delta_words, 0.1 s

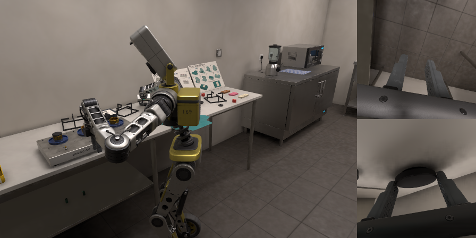R -324 680 2083, -10 72 69, -99 0 -15, 64. L -390 540 1001, 0 100 0, 68 0 -73, 30. Base. Camera 702, -1 37 93, 100 3 0

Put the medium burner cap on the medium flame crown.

R up 5 near 2 tipaway 0 close 10 B500500500
